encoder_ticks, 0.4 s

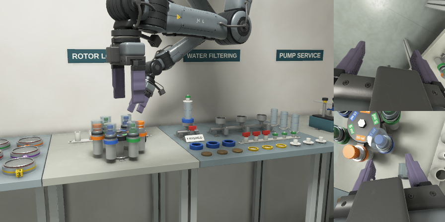R joints -44 -9 14 106 -23 -30 -4, 230 -230 165, 52 16 -84, 13 -99 -10, 63. L joints 13 2 4 87 6 -100 -10, 505 294 301, 0 0 -100, 0 -100 0, 94. Torso joints 757. Base. Camera 813 961 394, -52 -83 -18, -85 53 0
1549,1940,2206,3258,1783,1701,2001,63,2194,2071,2091,3040,2120,908,1930,94,757,0,0,2048

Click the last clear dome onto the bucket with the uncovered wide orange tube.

1625,1953,2185,3212,1891,1483,2002,63,2194,2071,2091,3040,2120,908,1930,94,757,0,0,2048
